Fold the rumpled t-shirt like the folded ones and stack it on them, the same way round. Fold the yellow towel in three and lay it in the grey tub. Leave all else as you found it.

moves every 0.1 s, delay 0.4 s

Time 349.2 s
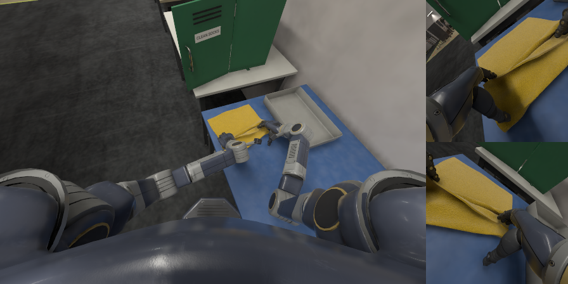C562 R573673350490599501467496594096t515488623i520604624m504606626r488607621l472604602e561629255 L523673332507600506534503406096t515509623i521396625m504394625r487393621l472396602e457624270 E500562

Ri499500500m500499501
hold
Ri499498500m499499501
Ri500497501
Ri500496501
Ri500496501
Ri500495501
Ri500495501 Lt502499501
Ri500495502
Ri500495502
Rr499501500 Lt501499500
Ri501496501m500500499
Ri501497500
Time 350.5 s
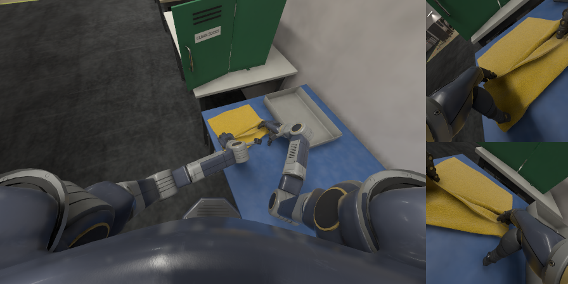C562 R573673350490599501467496594096t515488623i520599625m504605626r488607621l472604602e561629254 L523673332507600506534503406096t516509623i521396625m504394625r487393621l472396602e457624270 E500562

Ri501498500
Ri500499500
Rm499501501
Ri500499500r500499500
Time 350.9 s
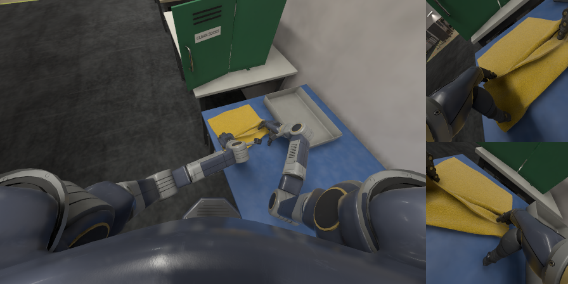C562 R573673350490599501467495594096t515488623i521597627m504605625r487607622l472604602e561629254 L523673332507600506534503406096t516509623i521396625m504394625r487393621l472396602e457624270 E500562

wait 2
Rm500501500
Ri500498501
hold
Ri500497501r501500500 Lt500499500
R499500499r501499500
R499499501496500499500m499500500
R498498502494500498500t500501501i500501500m500499500
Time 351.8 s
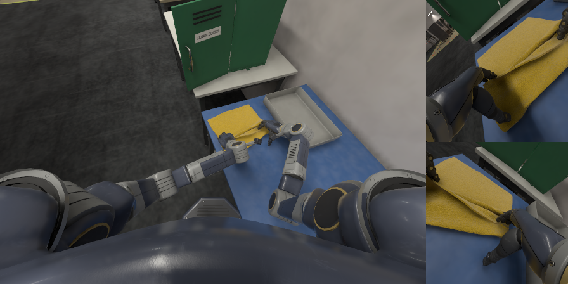C562 R573673350490599501467495594096t515488623i521597626m504606626r487606621l472604602e561629254 L523673332507600506534503406096t516509623i521396625m504394625r487393621l472396602e457624270 E500562

R498497502494500497500i500505499r500499500
R499496501494500497500t500502501m500499500r500498500l500499501
R499496502493500498500i500506499
R498497502494500498500t500503501i500502499m499500500r499496500l500497502
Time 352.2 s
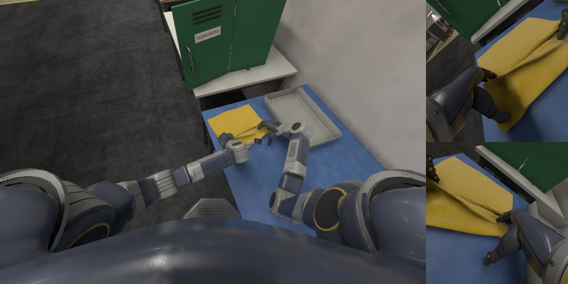C562 R573672350491600497467500594096t515488623i521596627m504605626r488606621l472604602e562628256 L523673332507600506534503406096t516509623i521396625m504394625r487393621l472396602e457624270 E500562

R498498502496499498500t500508502i500499500m500499500r499495500l500496502
R498499502t500504501i500498500m500495500r500496500l500498501
R499500502499500500500t500502500l500499501
R499500502499500500500t500502499m500495500r500497500l499499500
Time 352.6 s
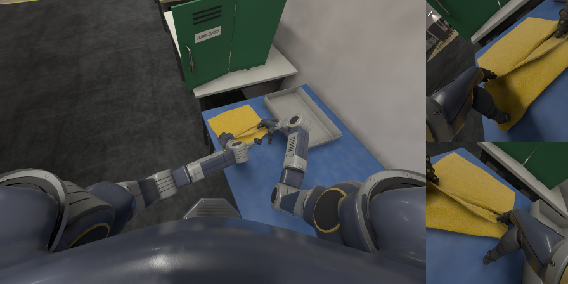C562 R572671351495599488467509594096t515491624i521601626m504604625r488603621l472602603e564627260 L523673332507600506534503406096t515509623i521396625m504394625r487393621l472396602e457624269 E500562

R498500502498500499500m500496500
R498500502t500503499i500499498m500495500r500496500
R498500502t500503500i500506498m500498500l500499501
R498500502498500500500t500502500i500508498l500496502
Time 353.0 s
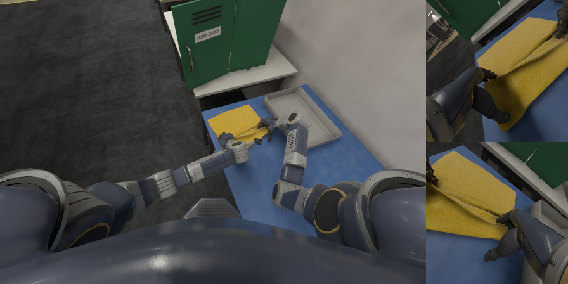C562 R572670352495599486466511593086t515496625i521595627m504599625r488599621l473598605e565626262 L523673332507600506534503406096t515509623i521396625m504394625r487393621l472396602e457624269 E500562

R498500502498500499500t500503500i500499499m500495500r500497500
R498500502t500505500i500490499r500495500l500499501
R499500502499500500500m500494500l500498501
R499500502498500500500t500505500i500497499m500495500r500495500l500495502
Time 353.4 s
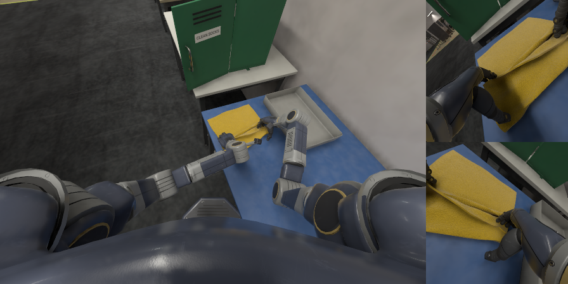C562 R572670353496599484466514593083t515500624i521599626m504596625r488595621l472596606e565626264 L523673332507600506534503406096t515509623i521396625m504394625r487393621l472396602e457624270 E500562

R498500502498500499500t500503500i500499500m500499500r500494500l500494502
R498500502498500499500t500508500i500496500m500498500r500494500l500494501
R498500502t500504500i500494500m500495500r500497500l500497500
R498500502499500499500t500505500i500496500m500498500r500496500l500497500
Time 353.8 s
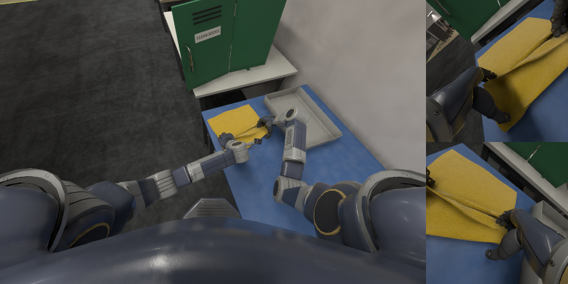C562 R571670355497598482466516593069t515505624i521590625m504589625r488589621l472591609e566625266 L523673332507600506534503406096t515509623i521396625m504394625r487393621l472396602e457624269 E500562

R498501502498500499500t500501500r500499500
R498501502t500504500i500494500m500495500r500495500l500495500
R498500503498500500500t500504500m500496501
R498500503498500499500t500504500i500494500m500496501r500495500l500496500
